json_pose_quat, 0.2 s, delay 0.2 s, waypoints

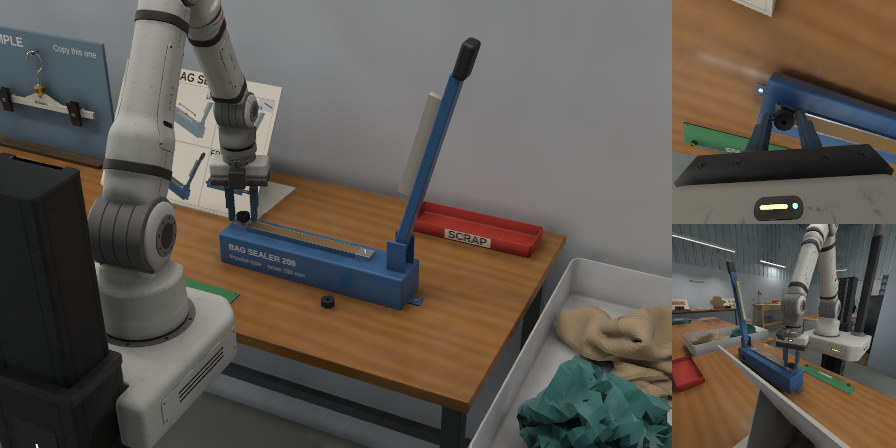R 470 58 900, -1 -1 -100, 37 -93 0, 33. Base. Camera -928 -828 1803, 78 38 -49, 43 -90 -1
{"arm": {"position": [0.470, 0.058, 0.900], "rotation": [0.001, 0.982, 0.188, -0.007], "gripper": 0.033}, "base": [0.000, 0.000, 0.000]}

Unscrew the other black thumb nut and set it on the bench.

{"arm": {"position": [0.471, 0.059, 0.900], "rotation": [0.000, 0.982, 0.191, -0.007], "gripper": 0.017}, "base": [0.000, 0.000, -0.001]}
